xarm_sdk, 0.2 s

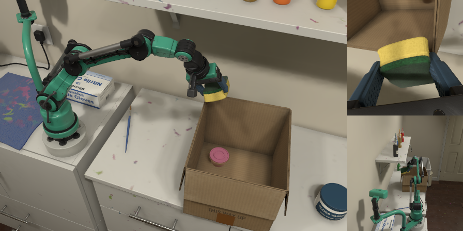R 403 -256 290, 51 3 -86, -71 58 -40, 52. Camera 24 -816 867, 30 64 -71, 91 -42 0
arm.set_servo_cartesian([403.3, -255.9, 290.3, -154.8, 18.5, -120.9])
arm.set_gripper_position(583)

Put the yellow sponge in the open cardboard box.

arm.set_servo_cartesian([402.8, -290.5, 281.2, -152.8, 15.7, -124.1])
arm.set_gripper_position(570)
